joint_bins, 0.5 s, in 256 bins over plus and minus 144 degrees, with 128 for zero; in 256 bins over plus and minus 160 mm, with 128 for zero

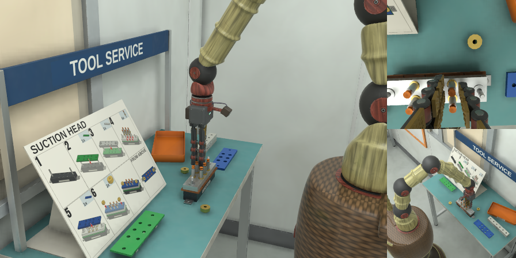R joints 10 13 38 96 0 33 -17, 539 -88 86, 0 0 -100, 11 -99 0, 21. Torso joints 251. Base. Camera 45 985 605, 41 -85 -34, -90 -44 3

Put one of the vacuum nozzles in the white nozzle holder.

128 128 128 128 128 128 128 12 128 128 128 128
